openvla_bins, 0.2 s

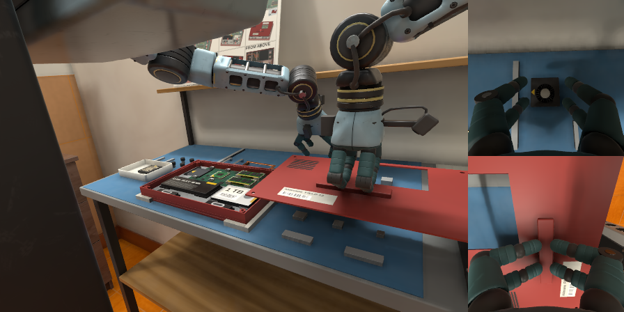R 195 57 403, 11 95 30, -57 31 -76, 9, tips 19 -13 108, 19 13 109, -19 13 109, -19 -13 108. L 248 -22 721, 41 65 64, 79 10 -61, 54, tips 18 35 131, 19 -35 131, -19 -35 131, -19 35 131. Base. Camera 1073, -11 -95 -30

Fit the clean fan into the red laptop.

128 128 128 128 128 128 0 128 128 128 128 128 128 128 128 128 128 128 128 133 136 138 127 123 127 123 128 128 128 128 128 128 128 128 128 128 128 128 128 128 128
